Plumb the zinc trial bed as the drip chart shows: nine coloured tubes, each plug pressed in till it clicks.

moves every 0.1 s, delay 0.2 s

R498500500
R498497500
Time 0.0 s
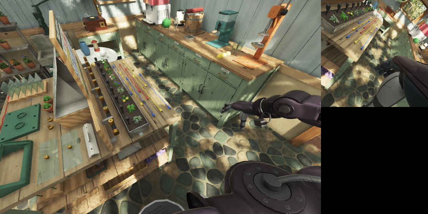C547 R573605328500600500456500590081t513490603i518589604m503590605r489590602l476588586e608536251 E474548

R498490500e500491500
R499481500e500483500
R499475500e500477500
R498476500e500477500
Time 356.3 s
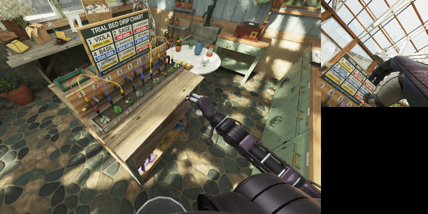C548 R528596339442545568471411535023t513522604i520557605m505557605r491533555l482532550e598599248 E483549

B504571451
B504572450
B504573449
B504573449
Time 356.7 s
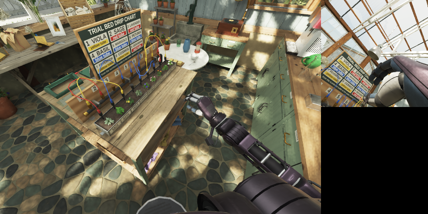C548 R528596339442545568471411534023t513522604i520557605m505557605r491533555l482532550e599599249 E483549

B504571451
B504568453
B503565455
B503560458
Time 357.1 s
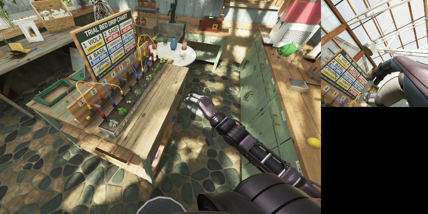C548 R529596339443545568471411534023t513522604i520557605m505557605r491533555l482532550e599599249 E483549

B502554462
B502548466
B502541472
B501534477
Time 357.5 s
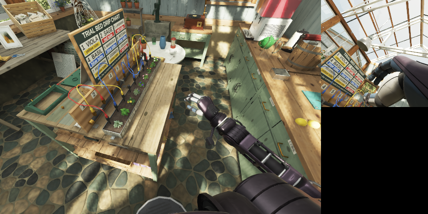C548 R529596339443545568471411535023t513522604i520557605m505557605r491533555l482532550e600598248 E483549

B500526482
B500517488
B501508494
B500504498
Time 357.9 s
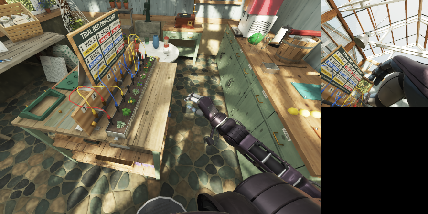C548 R529596339443545568471411535023t513522604i520557605m505557605r491533555l482532550e599598247 E483549

B500506497
B500513494
B501520491
B501526488
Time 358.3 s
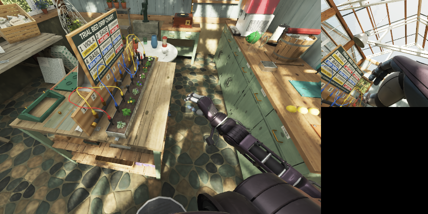C548 R529596339442545568471411535023t513522604i520557605m505557605r491533555l482532550e599598247 E483549

B501532485
B501538482
B501544479
B501549476
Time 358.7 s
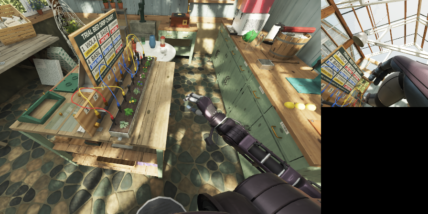C548 R528596339443545568471411535023t513522604i520557605m505557605r491533555l482532550e599599248 E483549

B502554474
B502559472
B503562471
B503566469
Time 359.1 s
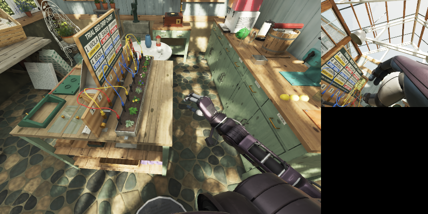C548 R528596339442545568471411535023t513522604i520557605m505557605r491533555l482532550e598599248 E483549

B503569467
B503572466
B503574465
B503575464
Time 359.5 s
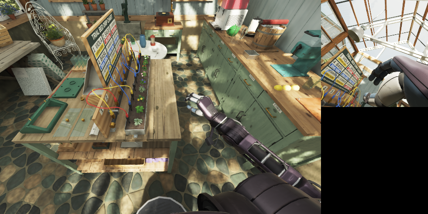C548 R528596339442545568471411535023t513522604i520557605m505557605r491533555l482532550e598599248 E483549

B503575464
B504576464
B504576464
B503576464
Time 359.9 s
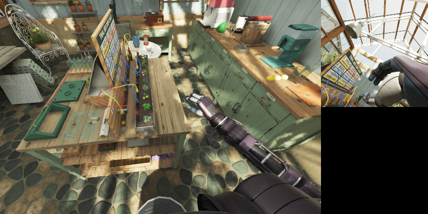C548 R528596339442545568471411535023t513522604i520557605m505557605r491533555l482532550e599599248 E483549

B503573465
B503571466
B503569467
B503567468
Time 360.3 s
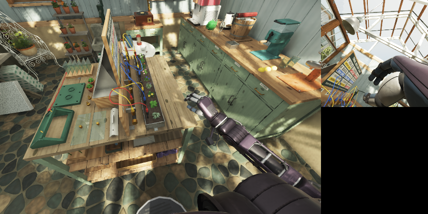C548 R529596339443545568471411535023t513522604i520557605m505557605r491533555l482532550e599599248 E483549

B503564470
B502559473
B501554474
B501549476
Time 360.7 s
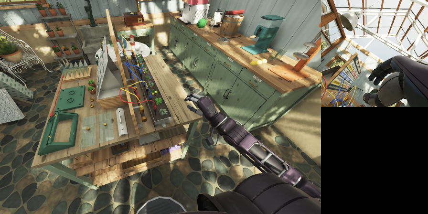C548 R529596339443545568471411535023t513522604i520557605m505557605r491533555l482532550e599598248 E483549

B502545479
B502540482
B501533484
B500528486
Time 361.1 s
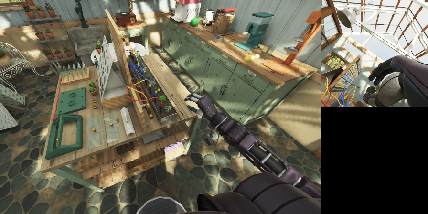C548 R529596339443545568471411535023t513522604i520557605m505557605r491533555l482532550e597598247 E483549

B500521490
B500514493
B500508496
B500504498
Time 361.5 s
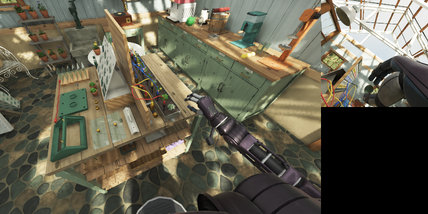C548 R529596339443545568471411535023t513522604i520557605m505557605r491533555l482532550e599598248 E483549

B499505497
B498511494
B497519490
B495527486
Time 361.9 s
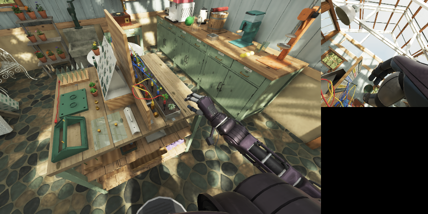C548 R529596339442545568471411535023t513522604i520557605m505557605r491533555l482532550e599598248 E483549

B494533483
B493539480
B492544476
B491550473
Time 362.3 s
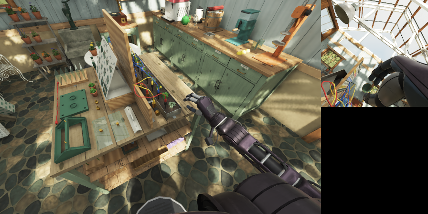C548 R528596339442545568471411535023t513522604i520557605m505557605r491533555l482532550e598599248 E483549

B491555470
B490561468
B490564466
B489566464
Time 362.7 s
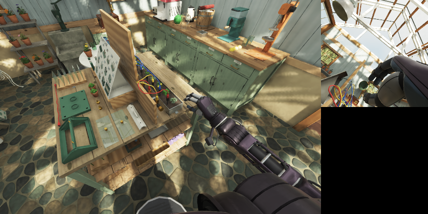C548 R528596339442545568471411535023t513522604i520557605m505557605r491533555l482532550e598599248 E483549

B489570462
B488572461
B488574461
B488575460
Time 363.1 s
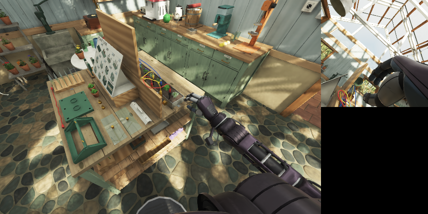C548 R528596339442545568471411535023t513522604i520557605m505557605r491533555l482532550e596599245 E483549

B489575460
B488574460
B488572461
B489571462
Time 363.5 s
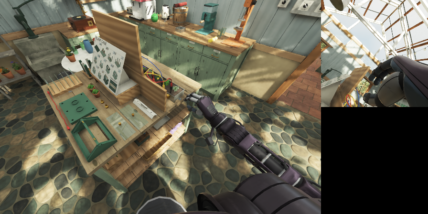C548 R528596339442545568471411534023t513522604i520557605m505557605r491533555l482532550e599599248 E483549

B489568464
B489565465
B490562467
B491558469
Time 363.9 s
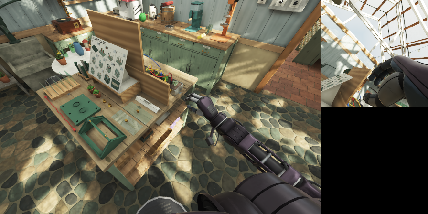C548 R529596339442545568471411535023t513522604i520557605m505557605r491533555l482532550e599598248 E483549

B491553472
B491547475
B493542478
B494536481
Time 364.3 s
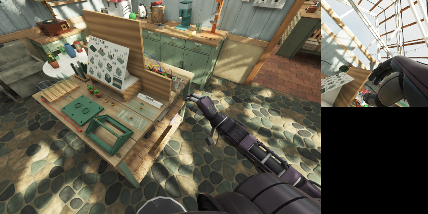C548 R529596339443545568471411535023t513522604i520557605m505557605r491533555l482532550e600598248 E483549

B495530484
B495522487
B497516491
B498509495
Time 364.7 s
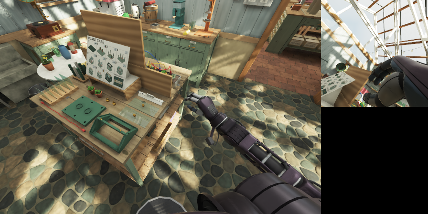C548 R529596339443545568471411535023t513522604i520557605m505557605r491533555l482532550e600598248 E483549

B500504498
B500506496
B501514491
B501524484
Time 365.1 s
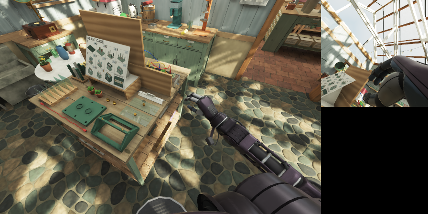C548 R529596339443545568471411535023t513522604i520557605m505557605r491533555l482532550e600598248 E483549

B502532479
B502540474
B503546469
B504553464
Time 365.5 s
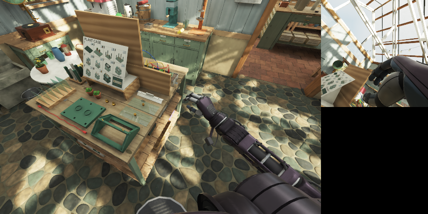C548 R527596339442545568471411535023t513522604i520557605m505557605r491533555l482532550e598599248 E483549

B504558461
B505564458
B505567455
B506570453
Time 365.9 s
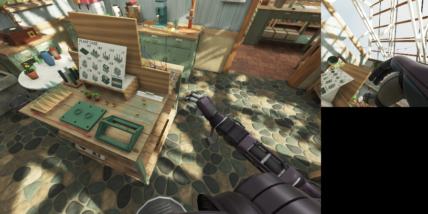C548 R528596339442545568471411535023t513522604i520557605m505557605r491533555l482532550e598599248 E483549

B506572452
B506574451
B506573451
B506573451
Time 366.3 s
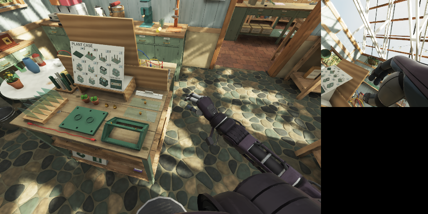C548 R528596339442545568471411535023t513522604i520557605m505557605r491533555l482532550e598599248 E483549

B505570453
B505568455
B505563458
B505558461
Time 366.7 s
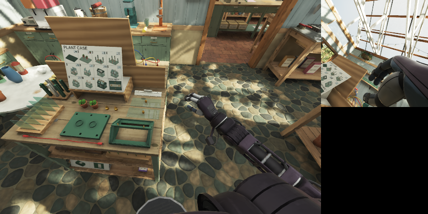C548 R529596339443545568471411535023t513522604i520557605m505557605r491533555l482532550e599598248 E483549

B504553464
B503547468
B502540474
B502533479
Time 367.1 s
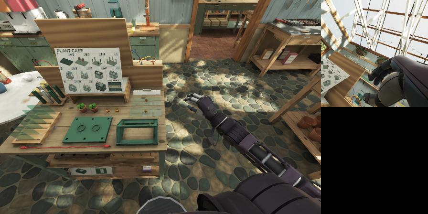C548 R529596339443545568471411535023t513522604i520557605m505557605r491533555l482532550e597598246 E483549

B501525484
B501516489
B500507495
B500504497
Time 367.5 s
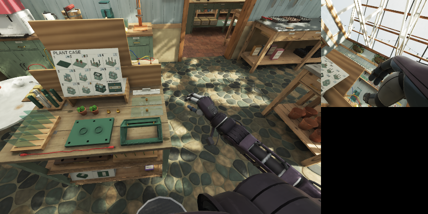C548 R529596339443545568471411535023t513522604i520557605m505557605r491533555l482532550e600598248 E483549

B500508495
B500516492
B500523488
B501530484
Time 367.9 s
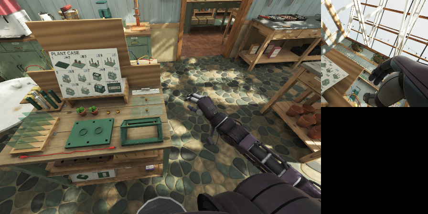C548 R528596339442545568471411535023t513522604i520557605m505557605r491533555l482532550e598598248 E483549

B501537479
B502544476
B502550473
B502555470
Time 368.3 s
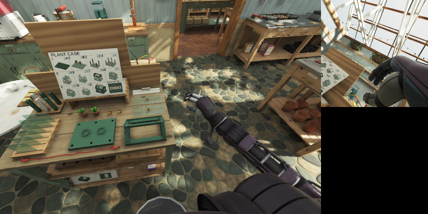C548 R528596339442545568471411535023t513522604i520557605m505557605r491533555l482532550e598599248 E483549

B502560467
B503564465
B503567463
B503571461
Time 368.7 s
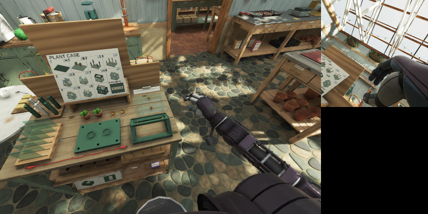C548 R528596339442545568471411535023t513522604i520557605m505557605r491533555l482532550e598599248 E483549

B503572461
B503574460
B504576459
B504575459
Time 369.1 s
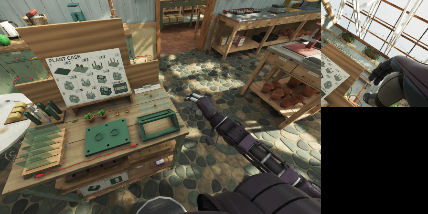C548 R528596339442545568471411535023t513522604i520557605m505557605r491533555l482532550e595599246 E483549

B503573459
B503572460
B503570462
B503568463
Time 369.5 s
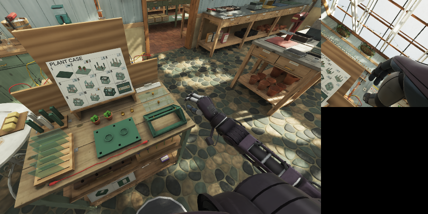C548 R529596339443545568471411535023t513522604i520557605m505557605r491533555l482532550e599599248 E483549

B503564465
B503560467
B502555470
B501550473
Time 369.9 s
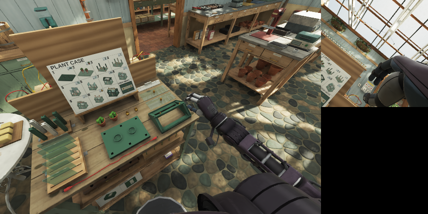C548 R529596339443545568471411535023t513522604i520557605m505557605r491533555l482532550e596598246 E483549

B501544476
B501538479
B501531483
B501524487
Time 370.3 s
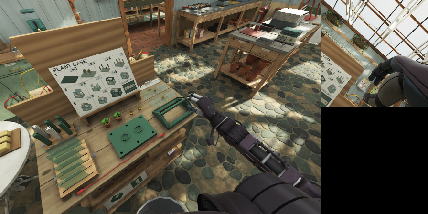C548 R529596339443545568471411535023t513522604i520557605m505557605r491533555l482532550e600598248 E483549

B500516491
B500509495
hold
hold
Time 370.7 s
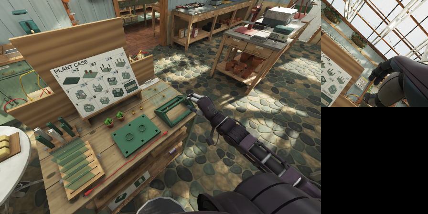C548 R529596339443545568471411535023t513522604i520557605m505557605r491533555l482532550e600598248 E483549

hold
hold
hold
R493504502502500497500
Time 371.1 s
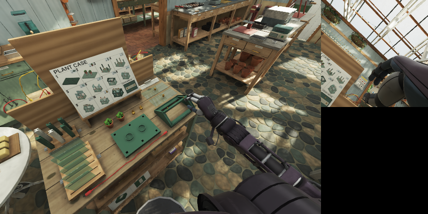C548 R529596339442545568471411535023t513522604i520557605m505557605r491533555l482532550e599598248 E483549

R489511505504501494500
R482521509503503490500
R476529512499504486500
R475533512494504484500
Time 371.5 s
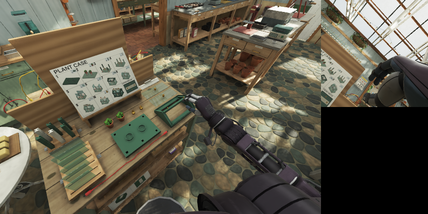C548 R527597340444546569469411533023t513522604i520557605m505557605r491533555l482532550e598600249 E483549

R478532511490504484500
R482531509488504485500
R484529508486504486500
R485528508485503487500
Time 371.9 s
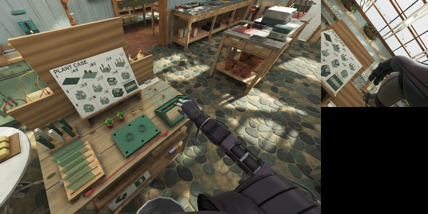C548 R518611344459559569453421540023t513522604i520557605m505557605r491533555l482532550e590609254 E483549

R486527508484503487500
R488527507484502488500
R488527506484502489500
R489529506484502489500
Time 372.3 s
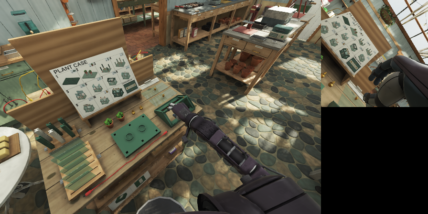C548 R513623347474578557442440556023t513522604i520557605m505557605r491533555l482532550e584612263 E483549

R489530506483502489500
R490531506483502489500
R490533506483501489500
R491536506484501490500
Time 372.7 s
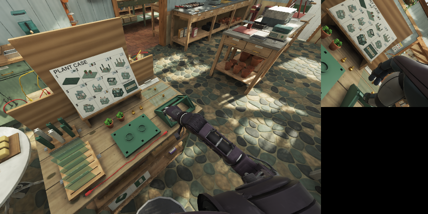C548 R510635349489592538437464568023t513522604i520557605m505557605r491533555l482532550e578614272 E483549

R491539505485501491500
R493539504487501492500
R494537503490500494500
R496530501
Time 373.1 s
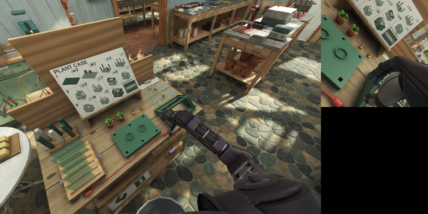C548 R507650351502599517434489575023t513522604i520557605m505557605r491533555l482532550e569615281 E483549

R498521500498500499500
R500510499
R500503499500500499500
R499500499
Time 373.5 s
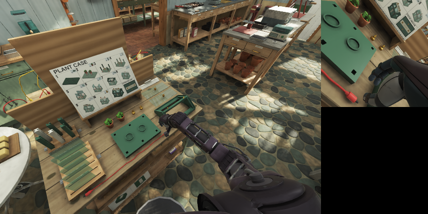C548 R505662352508599507434499575023t513522604i520557605m505557605r491533555l482532550e564617283 E483549

hold
hold
R499511498t500502500m500499500
R500523496t500507498i499497499m500497499r500501499
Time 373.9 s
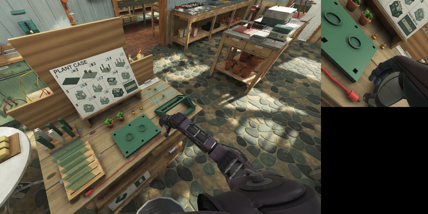C548 R506663352508599507434500575023t513522604i520557605m505557605r491533555l482532550e563617283 E483549

R500531496500500501500t500502500i499500500m500499500r500501500
R500530497t500506499i499497500m500497500r500500499
R501525499t501511497i500495499m500495498r500500498l500500498
R501520500t500499500i501501500m500499500r500500501l500500501
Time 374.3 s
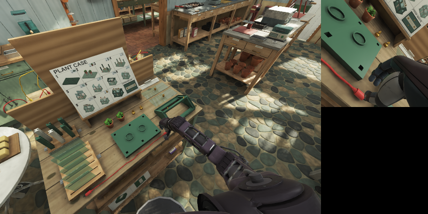C548 R506671351508599507434500575017t513526603i519556604m505555604r492534555l482532550e562618281 E483549

R500515500t500502500i500499500m500498500r500501500l500501500
R500511500t499492502i500501501m500502501r500500501l500500501
R500506500m500502501
R499503500t500495501i501502501
